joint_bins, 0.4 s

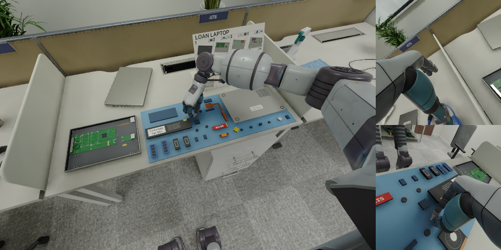R joints 82 45 -78 85 107 -76 -84, 639 -188 781, -6 -4 -100, -44 90 -1, 3, tips 22 41 153, 24 74 155, 9 54 93. L joints 35 51 18 106 53 -89 2, 641 580 1023, 0 0 -100, -100 0 0, 119, tips 21 13 152, 30 -130 154, 6 -130 154. Torso joints 481. Base. Head -17 58. Camera 181 -20 1430, 51 -15 -85, -29 -96 0

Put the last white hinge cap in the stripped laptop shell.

128 128 128 128 128 128 128 0 128 131 127 128 124 128 128 128 128 128 128 128 128 128 128 128 255 128 128 128 128 128 128 128 128 128 128 128 128 128 128 128
